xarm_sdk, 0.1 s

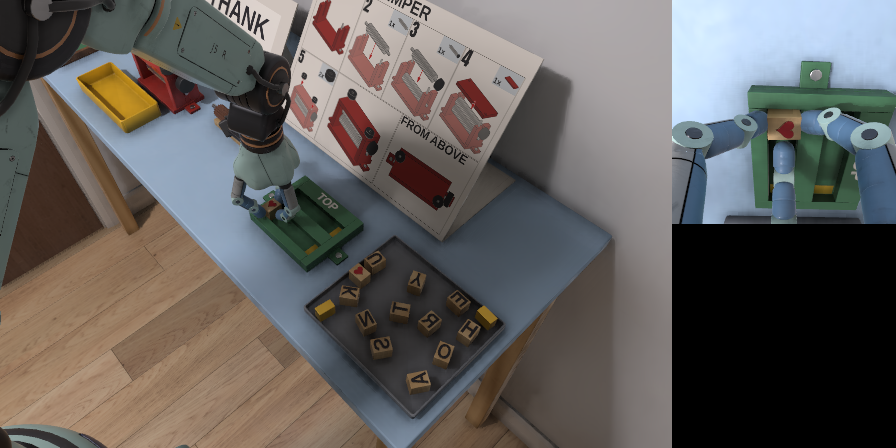R 442 155 33, 0 2 -100, 88 -47 -1, 23, tips 0 -22 146, 19 11 146, -13 8 144. Base. Camera 158 -330 687, 40 47 -79, 74 -67 -3
arm.set_servo_cartesian([442.4, 155.1, 33.4, -179.6, -1.1, 61.9])
arm.set_gripper_position(140)
arm.move_thumb(0.0, -21.6, 146.0)
arm.move_index(18.8, 11.2, 146.3)
arm.move_middle(-13.5, 7.8, 144.3)
base.move(0.0, 0.0, 0.0)

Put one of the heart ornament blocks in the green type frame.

arm.set_servo_cartesian([442.6, 156.5, 33.2, -179.7, -1.1, 62.0])
arm.set_gripper_position(49)
arm.move_thumb(0.0, -18.3, 144.7)
arm.move_index(15.1, 5.1, 144.2)
arm.move_middle(-13.3, 7.8, 144.3)
base.move(-0.1, 0.1, 0.0)
